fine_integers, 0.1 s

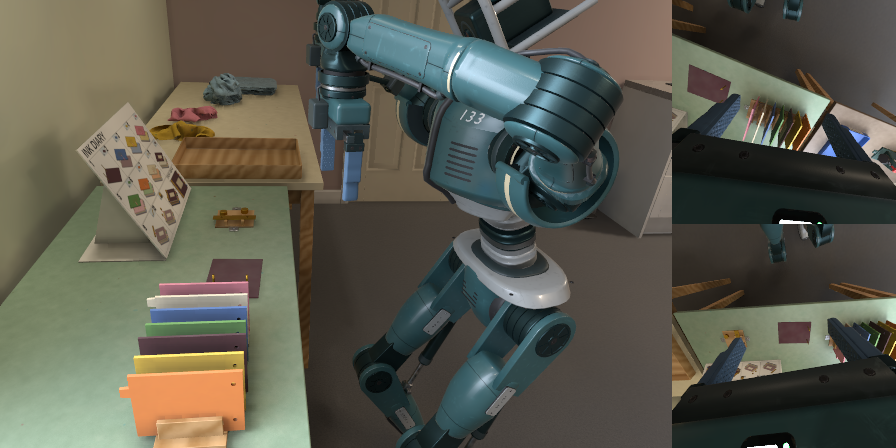R 328 -131 378, 0 0 -100, 0 100 0, 110. L 390 151 340, 0 0 -100, 0 100 0, 110. Base. Camera 598 806 604, -27 -85 -45, -96 28 5
32818,-13083,37789,0,-31404,8,11000,38954,15094,33970,12,-31406,23,11000,0,0,0

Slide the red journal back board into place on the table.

32728,-13131,37842,1,-31417,-3,11000,38853,15042,34029,12,-31423,14,11000,1247,1147,-133
